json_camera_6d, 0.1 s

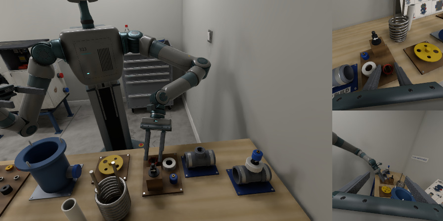R -521 -48 644, 99 10 -11, -14 41 -90, 128. L -54 197 704, -9 97 -24, -98 -5 17, 48. Base. Camera 568, -5 -85 -53
{"right": {"position": [-0.521, -0.048, 0.644], "rotation": [0.043, -0.907, -0.419, -0.139, 0.410, -0.902], "gripper": 0.128}, "left": {"position": [-0.054, 0.197, 0.704], "rotation": [-0.148, -0.252, -0.956, -0.985, -0.052, 0.166], "gripper": 0.048}, "base": [0.000, 0.000, 0.000]}

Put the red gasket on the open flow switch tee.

{"right": {"position": [-0.521, -0.048, 0.644], "rotation": [0.043, -0.907, -0.419, -0.139, 0.410, -0.902], "gripper": 0.128}, "left": {"position": [-0.054, 0.196, 0.705], "rotation": [-0.148, -0.253, -0.956, -0.985, -0.052, 0.166], "gripper": 0.030}, "base": [0.000, 0.000, 0.000]}
